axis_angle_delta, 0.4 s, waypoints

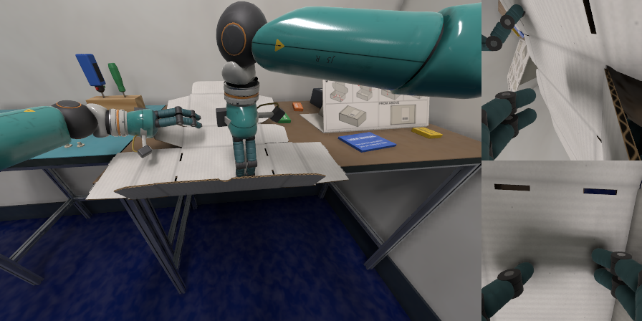R 503 -40 822, 13 0 -99, -99 -10 -13, 61, tips 0 -38 145, 12 39 147, -12 41 147. L 623 83 862, 37 -89 -27, 54 44 -72, 57, tips 0 40 146, 12 -34 147, -12 -34 147. Base. Head -6 35. Camera 194 -9 1042, 82 -8 -57, -10 -99 0

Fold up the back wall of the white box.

right position: 0.2 -0.1 -2.1; rotation: 0.00 1.00 0.08 6.9; gripper: 6.1; thumb: 0.0 -0.2 0.1; index: 0.0 0.1 0.0; middle: 0.0 -0.4 -0.1
left position: -1.2 -0.2 -0.1; rotation: 0.34 -0.75 -0.57 21.1; gripper: 4.0; thumb: 0.0 -0.7 0.0; index: 0.0 0.0 0.0; middle: 0.0 0.0 0.0
base: 0.0 0.0 0.0
